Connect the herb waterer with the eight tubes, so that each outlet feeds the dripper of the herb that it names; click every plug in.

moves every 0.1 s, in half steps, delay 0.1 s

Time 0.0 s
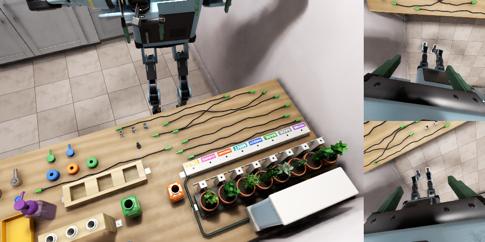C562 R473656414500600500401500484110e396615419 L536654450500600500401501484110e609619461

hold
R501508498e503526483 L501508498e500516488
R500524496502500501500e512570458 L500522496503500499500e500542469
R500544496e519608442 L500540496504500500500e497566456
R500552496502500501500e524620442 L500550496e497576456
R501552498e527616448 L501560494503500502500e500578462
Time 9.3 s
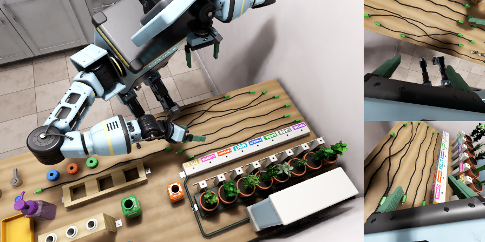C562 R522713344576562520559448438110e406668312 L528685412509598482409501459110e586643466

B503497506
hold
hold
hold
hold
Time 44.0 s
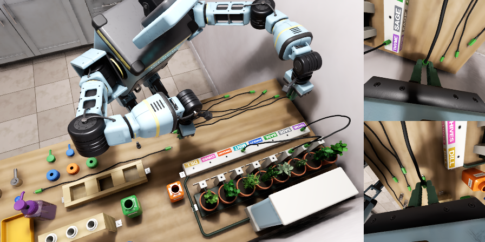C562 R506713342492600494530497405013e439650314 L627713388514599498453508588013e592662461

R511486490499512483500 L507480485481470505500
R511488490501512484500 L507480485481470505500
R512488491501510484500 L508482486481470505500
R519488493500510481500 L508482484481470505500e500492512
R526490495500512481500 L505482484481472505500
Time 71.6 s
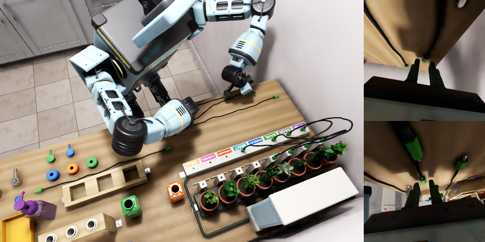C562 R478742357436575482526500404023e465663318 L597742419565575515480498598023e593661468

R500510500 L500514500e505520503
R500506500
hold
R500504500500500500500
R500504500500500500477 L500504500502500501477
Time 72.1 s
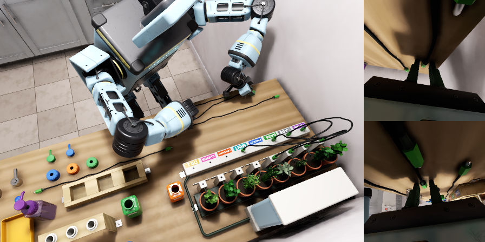C562 R478744357436574482526500404023e466664318 L597744419566574513481499598023e593663468

hold
hold
hold
hold
hold
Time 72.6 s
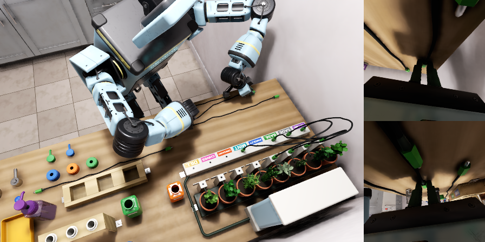C562 R478744356436574482526499404013e466664318 L597744418566574513482499598013e593663468

R502468501505500484500 L500468500498498515500
R504434500509500470500 L499434497496498530500
R508424495509500466500e417440482 L499422490491500537500
R510438492509500466500 L501436487492500535500
R513444490509500466500 L506442483492498535500
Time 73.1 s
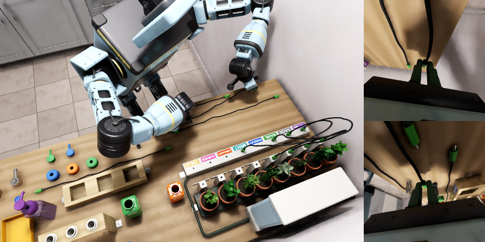C562 R479731356453587486526499404013e449653315 L597732417548587511481498598013e593657481

R512444488509500466500 L504444482491498534500
R513444487508502468500 L504446482490498531500
R514448485504506470500 L506452478489494529500
R519454481501512472500 L508460472488488528500e497492501
R525462475498516473500 L511468467485484524500
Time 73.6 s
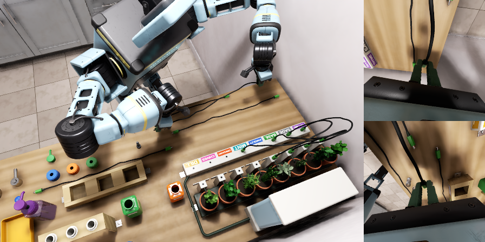C562 R483716352482598493523497403013e428650313 L598718411520598504477501597013e592655485

R527466472494520475500 L512474461483480520500
R529470468491524476500e473508498 L512480458482476517500
R530472467491526476500 L513482456481474516500
R530474467492526479500 L513484456482474515500
R532476471492524479500e492508498 L509488454482474515500
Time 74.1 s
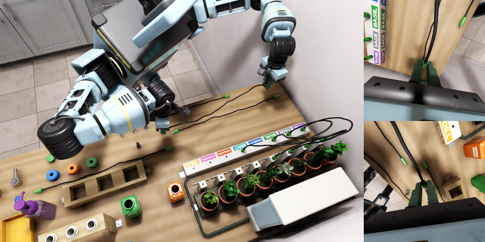C562 R491707343503599488500488401013e420650313 L602711400502599490456510589013e593656482

R535480474490524478500e500512496 L503494453482474515500
R539488479490524478500e508506498 L495500450481474516500
R543492484492524479500 L490506447481474516500
R545494488494524480500 L484512446482474515500
R546496491493524481500 L480516445482474515500e502510485
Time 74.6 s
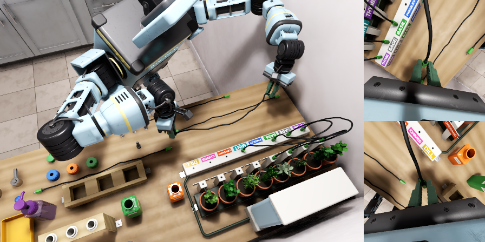C562 R501702338519596478474483405013e423651312 L601711386492596472433516573013e594659477

R547500492491522480500 L476518443481474516500e501508487
R549500493492522479500 L478518444481474516500
R547498492492522479500 L478518444481474516500
R547498492491522480500 L478516444481474516500
R546498491493522481500 L480514445482474515500
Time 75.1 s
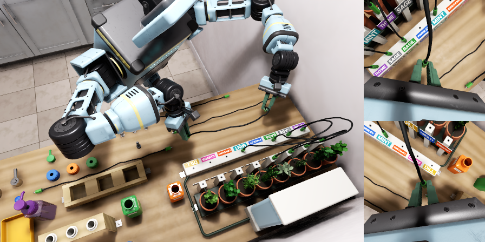C562 R514702335530589465451483414013e433649313 L594716371488588453415515551013e594663472

R545500488494522480500 L481516446482474515500
R547502477492524479500 L481518446482476515500
R550504465491522480500e534500507 L483516447484478514500e497508475
R550508449493522481500 L489516449485480512500e497504470
R550510434493522481500 L493516451487482510500
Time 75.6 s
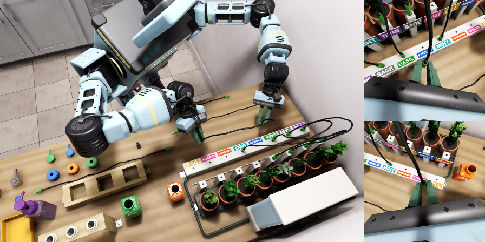C562 R528703328537579452431488428013e442650314 L589720356489577438404509528013e594667466

R553514422493522481500 L496520453487482510500
R553518413491520480500 L498520454489484510500
R554518409491520480500e523526498 L499518455489484510500
R548516414493520481500e528524501 L500514458490486508500
R530508448496512488500e516514501 L499510476492492505500
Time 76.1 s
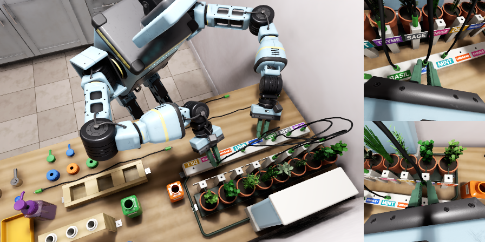C562 R540707308539570440418497443013e447656313 L588725344492570429401502513013e593670459

R509502482 L500502493
hold
hold
hold
hold
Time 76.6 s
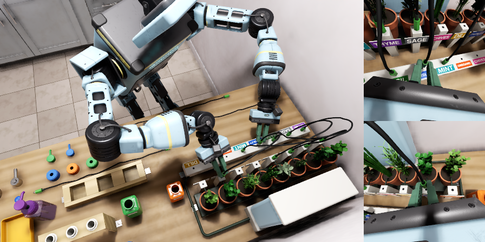C562 R544708301539566436415500448013e449658313 L588726341493567426400500509013e592671457

R501500503
hold
hold
hold
hold
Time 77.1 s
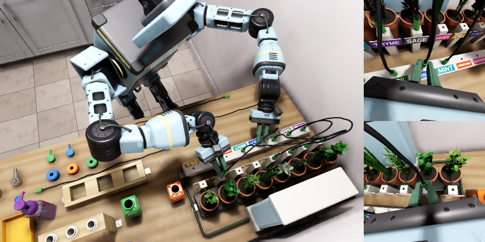C562 R544708302539567436415500448013e449658313 L588726341493567426400500509013e592671457

hold
hold
hold
R499514502 L500512500503500499500
R499526502 L497522501
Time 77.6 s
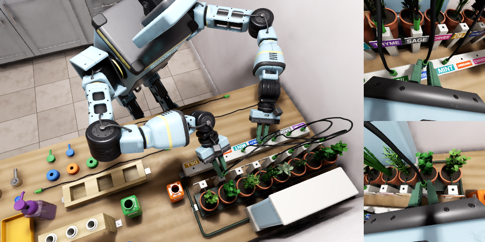C562 R544708302539566436415500448013e449658313 L588726341493567426400500509013e592672456

R500526500 L497524501
R500518500 L500518500
R500516500502500501500 L502518501
R500518500 L500520500
R500526500502500501500 L500528500503500499500e497506489
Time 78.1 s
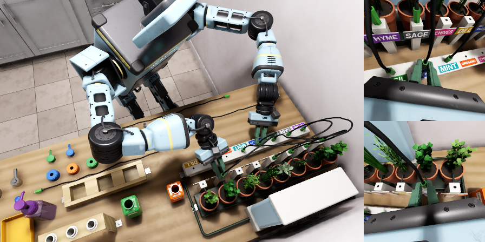C562 R544714302539567437415500448013e450661312 L588732341494568427400501509013e592674456

R500540500503500502500 L497544501e497512486
R500554500507500504500 L497560501509500501500
R500564500 L497570501
R500560500509500508500 L497570501513502501500
R500558500 L497568501
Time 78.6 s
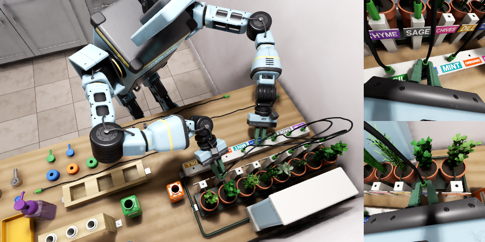C562 R544716302540564435415501448013e451664312 L588734341495565425400502509013e592676455

R508508491502500501500 L507508493502500501500
hold
hold
hold
hold
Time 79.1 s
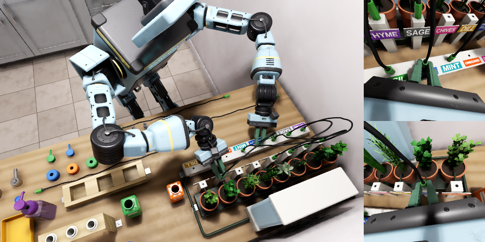C562 R544716302540565435414501448013e451664312 L588734341494566425400501509013e592676456

hold
hold
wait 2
R507506493502498501500 L505506491503498499500
R508504491503498502500 L505504491504498500500
R507504493503498502500 L506504494504500500500
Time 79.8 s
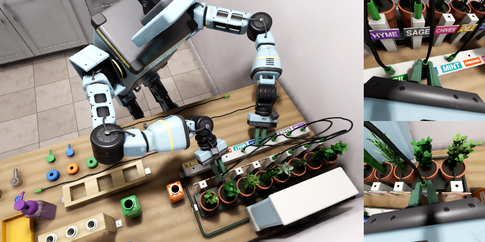C562 R544716302539566436415500448013e451663312 L588734341494567426400501509013e592675455

hold
hold
hold
hold
hold
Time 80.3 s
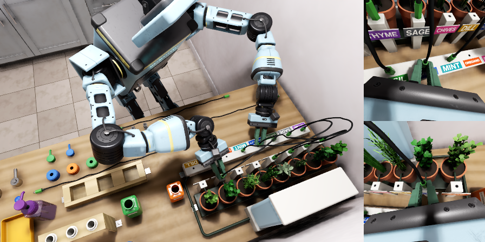C562 R544716302539567437415500448013e451663312 L588734341494568427400501509013e592676455

hold
R507504493500500500510 L506504494500498500510
hold
hold
hold
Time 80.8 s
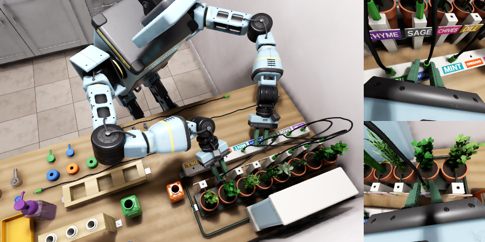C562 R545717301539567437415500448023e451663312 L589734340494568427400500508023e592676455

R493494507 L499494509
R475478536500498500500e486480501 L502476539e509474536
R459464566502498501500e478468501 L504462566503502499500
R448466585501496506500e483468504 L503458568505504496500
R443480592502496508500e491476504 L500468557508506495500
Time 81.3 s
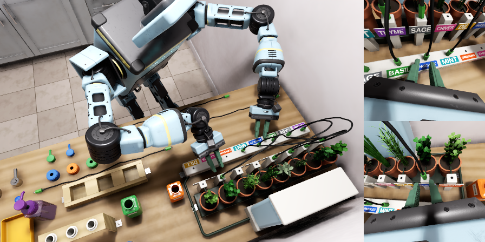C562 R538711313539568438416499446023e447658312 L590727351494569428400502510023e594670465

R444486588504494509500e496476507 L502468546509506494500
R445490586504494512500e500474507 L504472543509506494500
R452494578505492515500e508478510 L506478544511508493500
R460496569506490518500e509482508 L507480542515510491500
R468504556508486521500e509488508 L512490538517510487500
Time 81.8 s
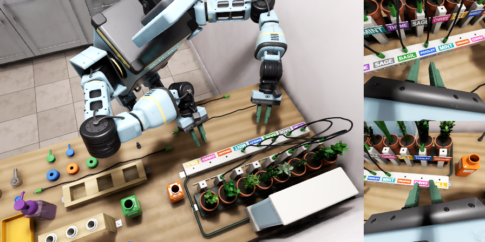C562 R524708336536574444421492440023e448652315 L591720364495576436402508517023e594664475

R475508541509484524500e506490506 L516498536520512486500
R483514527509482527500 L520506536523516486500
R489516521510482530500 L523506535523516481500
R490516520512482531500 L524508534523516481500
R488516519510480530500 L524508534525516482500
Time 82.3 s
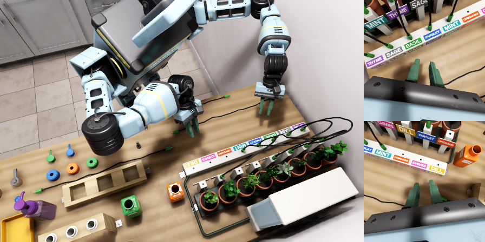C562 R519711344523587456436480426023e450651315 L597721373500588453407518533023e594660476

R488516519510480530500 L523508535525516482500
R488516519510480530500 L525508536526516481500e494480487
R488514519510480530500 L526508535526516481500e493478489
R488514519510482530500 L524506534525516482500e494482491
R488514519510482530500 L523508535525516482500
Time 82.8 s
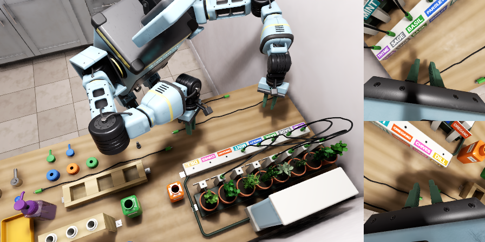C562 R516715349505594468458472414023e455653317 L604723383510596474418523552023e592656473

R487514518510480530500 L526506535523516481500
R487514518511480528500 L526504535523516481500
R488514516511480528500 L526506535525516482500
R488512516510480530500 L524504534525516482500
R487512518508482529500e529504513 L526504535525516482500
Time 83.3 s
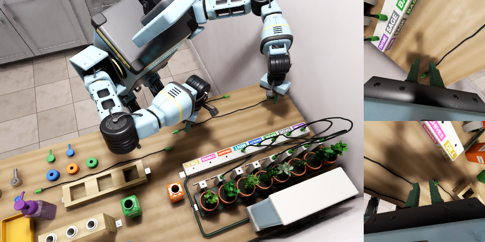C562 R513719354483596476483473405023e461656318 L611724393524597493431522569023e591654471

R487512518508482529500 L526504535526518481500
R488512516510480530500 L526504535526518481500
R488512516510480530500e530496521 L525504532523516481500e503506499
R488512516510480530500e532486524 L527502533523516481500e503510502
R490510517510480530500e531488526 L526502535525516482500e503508502
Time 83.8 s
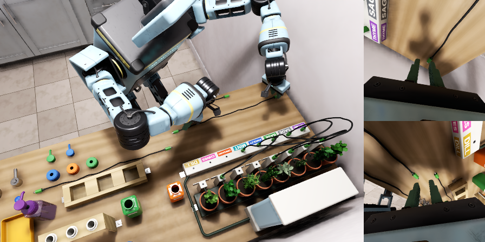C562 R509722359462590479508481402023e470656323 L618725402542590509448515584023e591653471

R488512516510482530500e533490527 L526504535525516482500e505514503
R489518514509482527500e533494527 L522512530525516482500
R490532513509480527500e539508529 L519526526523516481500
R493560507510480530500e545536526 L511556516523516481500e508540479
R498574503509482527500 L505574508522514483500e510552473
